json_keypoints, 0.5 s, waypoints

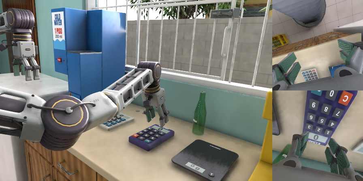R 797 -373 84, 33 0 -94, -1 100 0, 60. L 428 39 245, 0 0 -100, 0 100 0, 112. Camera 111 -847 428, 73 64 -26, 67 -74 4
{"right": {"points": [756.4, -372.9, 197.5, 796.8, -412.7, 84.5, 796.2, -332.8, 84.4]}, "left": {"points": [428.4, 39.1, 365.3, 428.0, 105.4, 245.5, 428.3, -26.6, 245.1]}}

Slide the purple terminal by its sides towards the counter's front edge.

{"right": {"points": [774.6, -369.4, 195.7, 814.8, -410.4, 83.0, 814.7, -330.5, 82.2]}, "left": {"points": [428.3, 39.7, 365.2, 428.0, 105.8, 245.3, 428.3, -26.2, 245.2]}}
